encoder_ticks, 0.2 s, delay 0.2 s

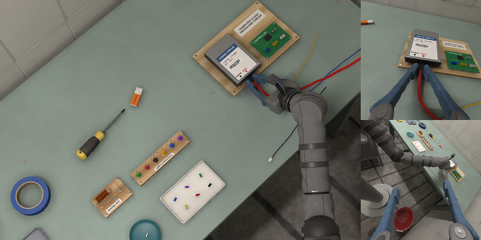R joints 45 47 -20 139 -119 103 -66, 388 -98 295, 21 71 -67, 90 14 42, 124. L joints 34 -9 0 71 116 74 23, 761 287 28, 65 49 -58, 60 -80 0, 12. Camera 35 492 1716, 35 2 -94, -10 -99 -5
2559,2579,1818,3627,691,3218,1298,124,2438,1947,2051,2854,3363,2891,2313,12

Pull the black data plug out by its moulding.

2559,2579,1818,3627,690,3218,1297,124,2415,1935,2045,2889,3349,2909,2302,0
